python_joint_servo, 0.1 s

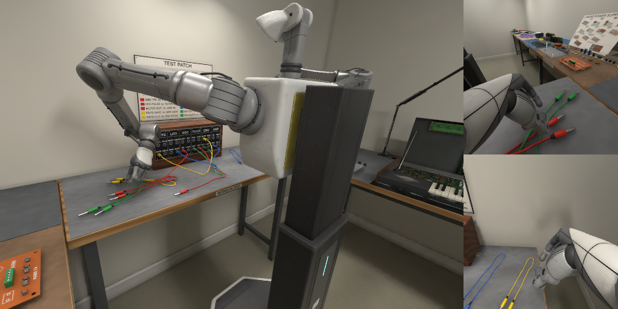R joints 116 117 -106 112 -91 60 -128, 503 -480 334, 12 23 -97, 88 -47 0, 5, tips 17 35 122, 18 67 124, 7 46 80, -11 43 71. L joints 93 56 -126 93 -73 90 46, 464 395 67, 6 52 -85, 99 -13 0, 5, tips 17 -35 122, 18 -66 124, 7 -47 80, -11 -43 71. Torso joints 748. Base. Camera -348 585 451, 71 -63 -32, -65 -76 6
right.servo_j([2.019, 2.049, -1.858, 1.952, -1.593, 1.045, -2.237])
right.gripper.move(0.005)
right.move_thumb(0.017, 0.035, 0.122)
right.move_index(0.018, 0.067, 0.124)
right.move_middle(0.007, 0.046, 0.080)
right.move_ring(-0.011, 0.043, 0.071)
left.servo_j([1.621, 0.977, -2.203, 1.617, -1.282, 1.569, 0.804])
left.gripper.move(0.005)
left.move_thumb(0.017, -0.035, 0.122)
left.move_index(0.018, -0.066, 0.124)
left.move_middle(0.007, -0.047, 0.080)
left.move_ring(-0.011, -0.043, 0.071)
torso.move(0.748)
base.move(0.000, 0.000, 0.000)

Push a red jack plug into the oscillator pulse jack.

right.servo_j([2.018, 2.049, -1.860, 1.953, -1.595, 1.042, -2.236])
right.gripper.move(0.006)
right.move_index(0.018, 0.066, 0.124)
right.move_middle(0.007, 0.047, 0.080)
right.move_ring(-0.010, 0.044, 0.070)
left.servo_j([1.599, 0.968, -2.204, 1.596, -1.286, 1.556, 0.807])
torso.move(0.750)
